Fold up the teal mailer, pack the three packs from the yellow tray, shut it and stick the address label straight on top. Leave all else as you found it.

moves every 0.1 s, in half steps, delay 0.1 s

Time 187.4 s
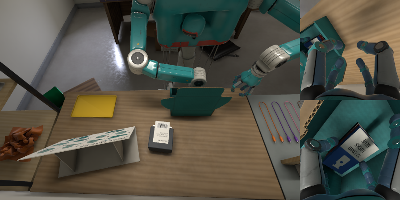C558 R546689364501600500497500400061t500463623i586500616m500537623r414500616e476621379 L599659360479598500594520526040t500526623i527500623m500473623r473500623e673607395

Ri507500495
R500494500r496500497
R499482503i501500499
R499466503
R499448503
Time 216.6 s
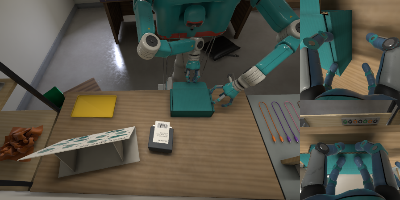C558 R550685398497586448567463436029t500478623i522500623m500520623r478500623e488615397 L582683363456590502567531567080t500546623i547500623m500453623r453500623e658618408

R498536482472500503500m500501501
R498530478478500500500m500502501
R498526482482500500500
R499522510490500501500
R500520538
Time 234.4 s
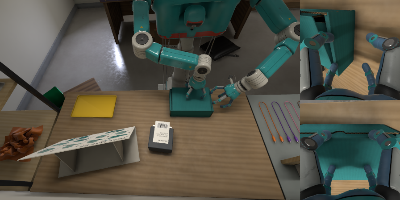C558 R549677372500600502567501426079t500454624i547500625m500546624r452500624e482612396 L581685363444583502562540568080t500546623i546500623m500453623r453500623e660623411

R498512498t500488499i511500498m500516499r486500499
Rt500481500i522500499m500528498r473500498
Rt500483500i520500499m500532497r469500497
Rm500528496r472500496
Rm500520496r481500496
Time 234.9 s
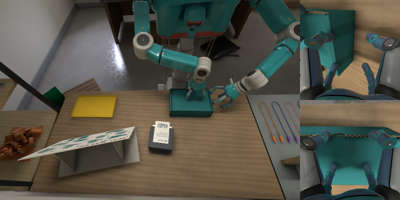C558 R549679372500600504568503426097t500444624i555500624m500554623r445500623e483613396 L581685363444583503562540568080t500546623i546500623m500453623r453500623e660623411

Rr498500500
R498494500t500514500i492500500m500487502r515500502 L500504504t500492500i491500500m500508500r508500500
R498480500t500515500i488500500m500481503r519500503 L500490504t500488500i488500500m500512500r512500500
R491464493t500509500i488500500m500481503r517500502 L504468504495504494500t500488500i488500500m500512500r512500500
R478450484t500500499i488500500m500485501r514500501 L508442501493508495500t500497499i496500499m500504499r504500499
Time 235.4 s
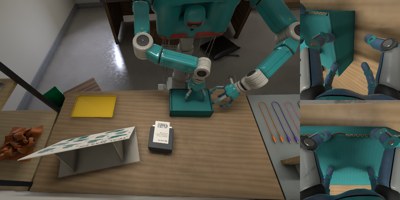C558 R549678372500600505568503426097t500451624i553500623m500561622r441500622e482613396 L581684363445583503562539568069t500540623i542500623m500458623r459500624e660622411

R468450481494502501500i488500500m500487500r513500500 L510440501489514495500t500487496i483500495m500518495r518500495
R464464482482502502500t500499500i488500500m500487500r512500500 L506460501485524494500t500496499i495500499m500505499r505500499
R462482480474502503500t500503500i488500500m500488500r512500500 L504476502483530490500t500488497i484500496m500516496r516500496
R455492475468504503500t500507500i488500500m500488500r512500500e456480501 L502482502481532490500t500504502i505500502m500495502r495500502
R446496468466504504500t500510500i488500500m500488500r512500500 L504482502481532490500
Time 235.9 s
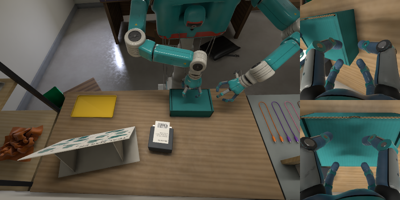C558 R541668366499600493567496426076t500452623i536500623m500542623r459500623e473607395 L583673363450587503575541552042t500528621i527500621m500473621r473500621e662615409

R440498464466502504500t500512500i495500500m500488500r512500500 L504482504481532490500
R436500463468502503500t500512500i495500500m500489500r507500500 L504482502481532490500e499476492
R433498461468504503500t500512500i497500500m500495500r505500500 L502482502483532492500
R433498461468504503500t500511500m500495500r504500500 L502480502483532492500
R433498461468502503500t500506498i489500496m500490497r511500496 L504482504481532490500
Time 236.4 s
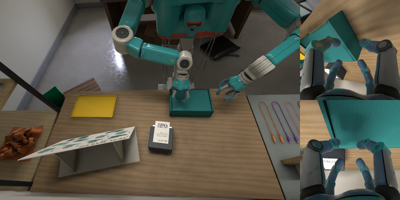C558 R524668355495593463565475428044t500469623i525500623m500526623r473500623e459604397 L584669363459591501590540519051t500532623i532500623m500468623r468500623e662610407

R435498461466502504500t500503500i499500500m500498500r502500500 L506480503481530490500
R433500461466504502500t500506498i492500497m500492497r508500497 L506480501481530492500
R433500461468504501500t500513495i485500493m500485493r515500493 L504484502485524494500
R435500461468504503500t500501500i499500500m500499500r501500500 L500490502494512497500
R450498469474502503500t500496502i508500503m500507503r493500503e475504515 L500496502
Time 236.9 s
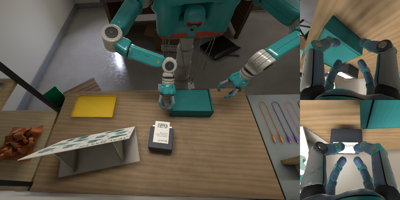C558 R506668343492577437563456437023t500480621i516500620m500517620r483500620e446605403 L586665363466594496593534487052t500532623i532500623m500467623r468500623e662606407

R474498487
R496496498496500500500
hold
hold
R497520490
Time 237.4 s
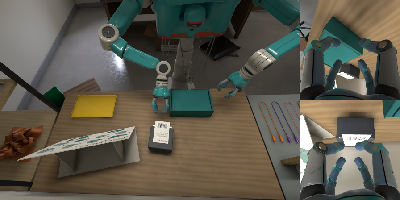C558 R500668339490569429564449442033t500476623i523500623m500523623r477500623e443606405 L586665363466594496593533486052t500532623i532500623m500467623r468500623e662606407

R495542476
R497552472
R497548476
R496534482
R496518486
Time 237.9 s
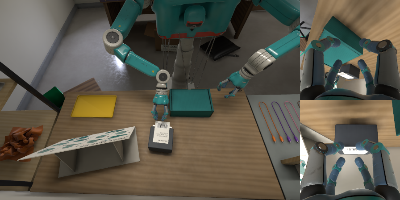C558 R499679333490570429563449442034t500476623i523500623m500523623r477500623e447612405 L586665363466594496593533486052t500532623i532500623m500467623r468500623e662606407

R499506488
R499500490
R499496494
hold
hold
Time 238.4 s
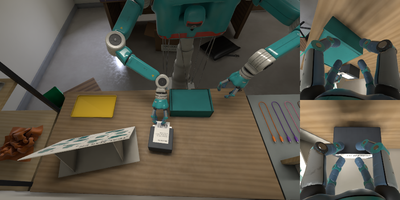C558 R498682330490569429564449442034t500476623i523500623m500523623r477500623e448614404 L586665363466594496593533486052t500532623i532500623m500467623r468500623e662606407

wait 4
R500496504
hold
hold
hold
Rt500505500i495500500m500495500r505500500
hold
Rt500505500i495500500r505500500
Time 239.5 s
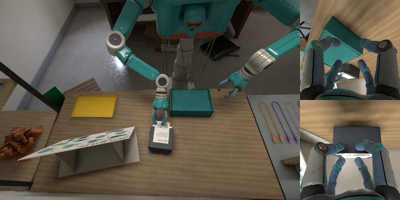C558 R498681330490569429564449442030t500478623i522500623m500522623r478500623e448614404 L586665363466594496593533486052t500532623i532500623m500467623r468500623e662606407

Rt500505500i495500500m500495500r505500500
Rt500505500i495500500m500495500r505500500
Rt500505500i495500500m500495500r505500500
Rt500505500i494500500m500495500r505500500
Rt500505500i494500500m500495500r503500500
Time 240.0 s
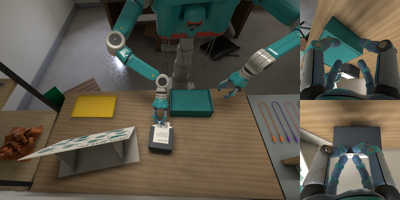C558 R498681330490569429564449442016t500486623i515500623m500515623r485500623e448614404 L586665363466594496593533486052t500532623i532500623m500467623r468500623e662606407

Rt500505500i494500500m500494500r500500499
Rt500500499i493500499m500493499r500500499
Rt500499499i497500498m500492498
Ri497500498m500491498
Rm500490498
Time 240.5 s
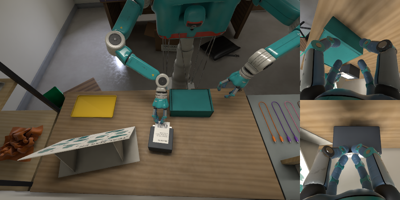C558 R498681330490569428564449442014t500487623i513500625m500514625r485500623e448614404 L586665363466594496593533486052t500532623i532500623m500467623r468500623e662606407

hold
Rt500501500i495500498m500493497r501500500
Rt500511494i480500489m500479487r516500492
Rt500521487i467500476m500467474r528500481
Rt500527480i460500465m500460462r533500472
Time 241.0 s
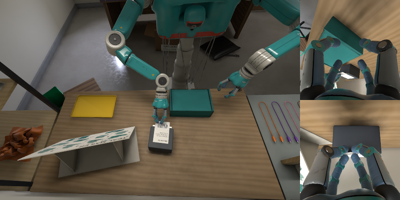C558 R499681330490569428564449442012t500487623i513500625m500512625r490500621e448614404 L586665363466594496593533486052t500532623i532500623m500467623r468500623e662606407

Rt500526481i462500467m500462466r526500478
R498506500i462500466
Rr523500481
Rt500523483
hold
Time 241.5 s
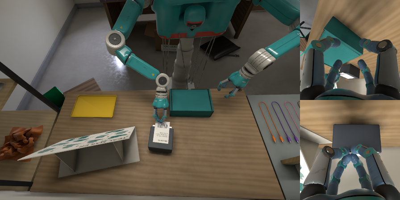C558 R499680330490568428564448443005t500490622i511500624m500508623r496500617e448613404 L586665363466594496593533486052t500532623i532500623m500467623r468500623e662606407

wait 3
R498494498
R498482496
R497472494e497476494
R495466494i465500469m500466469
R496464496
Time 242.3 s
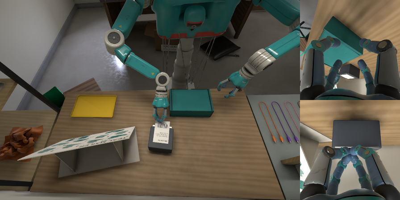C558 R499676329490569428564449442002t500491621i508500623m500506622r495500618e448611404 L586665363466594496593533486052t500532623i532500623m500467623r468500623e662606407

R498458498i468500471r524500479
R500448496t500515490i475500479m500473478r519500486
R500440496t500512492i477500482m500476481r516500488
R500436496
R500436498r516500489
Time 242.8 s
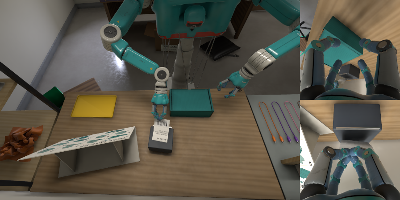C558 R498665327490569429564449442000t500492620i506500622m500505622r495500618e446604403 L586665363466594496593533486052t500532623i532500623m500467623r468500623e662606407

R500456500e496470498
R500482500
hold
hold
R514494517 L490496497497514492500
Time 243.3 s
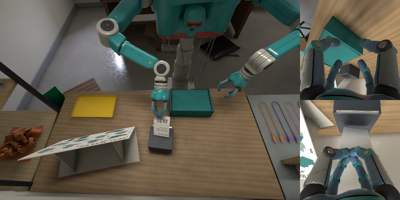C558 R498656327490569429564449442000t500492621i506500622m500505622r495500618e445598403 L586665363466594496593533486052t500532623i532500623m500467623r468500623e662606407

R530490531500496502500 L479496492496526486500
R545486545500494504500 L473494489496530484500
R557486558500492504500 L475496489496530484500
R564484565498492504500 L477496488496530484500
R566486565498492504500 L475496489496530484500
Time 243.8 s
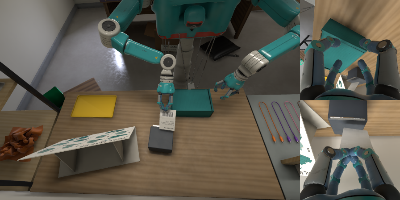C558 R507654336492570429567451444000t500492621i506500622m500505622r495500618e447598401 L581665360476597500591523466052t500532623i532500623m500467623r468500623e653604401

R564492565500492504500 L475496489496530484500
R564496565500492504500e542504483 L475494489494530485500
R566502565501492506500e546506483 L477494490494530485500
R563504563500492504500e553512484 L477496490496530484500
R552504555500492504500e543510487 L475496489496530484500
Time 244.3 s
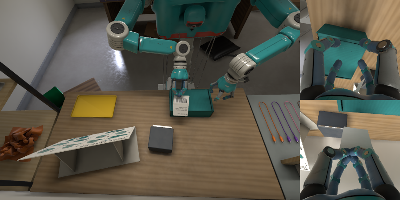C558 R525653354494569428573454450000t500492621i506500622m500505622r495500618e457599397 L575664357491600501580508440052t500532623i532500623m500467623r468500623e639601396

R539504542 L475496491496528486500
R527502529500496502500 L485496496497516492500
R518500520
R509498511 L500498502500502500500
R502498504
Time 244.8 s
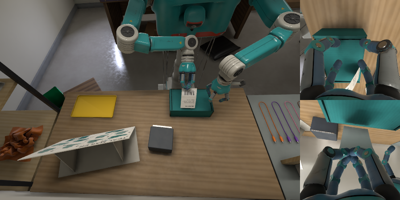C558 R535655364496569428576455453000t500492621i506500622m500505622r495500618e466602395 L571664354500600500568500426052t500532623i532500623m500467623r468500623e630599394

hold
hold
R500506502
R500514502
R500516502
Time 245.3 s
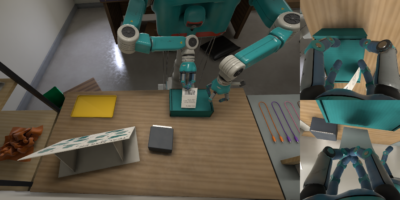C558 R535655364496569428576455453000t500492621i506500622m500505622r495500618e467602395 L571664354500600500567500426052t500532623i532500623m500467623r468500623e630600394

R500518504
R502524518500498498500t499513492i477499483
R501530532499498494500t499514491i476499481m500474479r518500487
R500532534499498494500t499512492i478499483m500475481r516500488
R499534530500498496500t499512492i478499483
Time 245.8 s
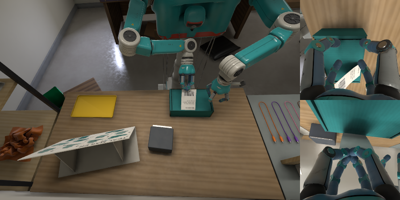C558 R535661366497569428576455454000t500492621i506500622m500505622r495500618e467607396 L571664354500600500567500426052t500532623i532500623m500467623r468500623e630600394

R501532524500498496500t499512492i478499483e501520506
R500530520502500496500t499512492i478499483m500475480
R502528516502500496500
R502530514500498496500t499512492i478499483
R499526510500498496500t499512492i478499483m500474479
